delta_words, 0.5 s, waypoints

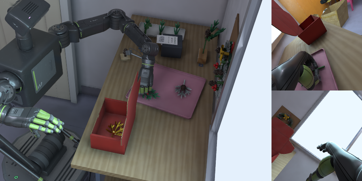R -243 927 746, 66 74 -12, 73 -67 -12, 96, tips 15 -12 123, 21 106 124, 4 106 125, -13 107 122, -28 104 102. L 86 1231 1246, -1 100 0, 19 0 98, 0, tips 18 -37 106, 19 -53 108, 7 -44 69, -10 -40 61, -21 -40 55. Base. Camera 2051, 4 70 71, 100 -5 0

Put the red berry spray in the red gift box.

R right 0 tipaway 0t500500500 L up 44t501496498i501505498m500499497r500499498l500499498 B500500500
